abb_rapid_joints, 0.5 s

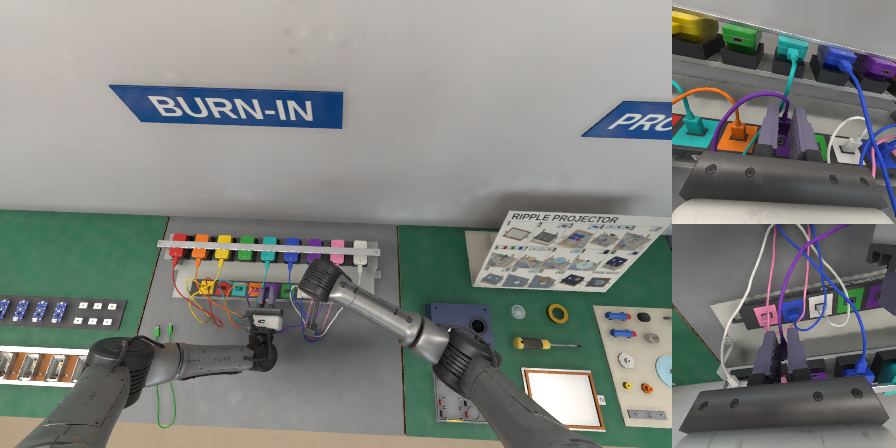R joints 18 7 -62 93 19 -96 66, 327 35 153, -1 0 -100, 5 100 0, 11. L joints 22 30 -107 74 -70 -86 -41, 340 198 83, 100 -4 -7, -4 -100 1, 15. Torso joints 619. Base. Head 0 69. Camera 216 0 942, 36 0 -93, 0 -100 0
T_ROB_R: MoveAbsJ [17.8,6.8,-62.2,93.2,19.3,-95.6,65.7], vmax, fine, tool0;
T_ROB_R: g_MoveTo 11.4;
T_ROB_L: MoveAbsJ [21.8,30.2,-107.1,74.1,-69.7,-85.7,-40.7], vmax, fine, tool0;
T_ROB_L: g_MoveTo 15.0;
Set_torso [619.1];
Set_base [0.0,0.0,0.0];
Set_head [-0.1,68.7];

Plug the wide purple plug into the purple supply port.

T_ROB_R: g_MoveTo 0.4;
T_ROB_L: MoveAbsJ [21.4,29.3,-107.2,71.6,-70.1,-85.2,-39.7], vmax, fine, tool0;
T_ROB_L: g_MoveTo 0.0;
Set_base [0.0,0.1,0.0];
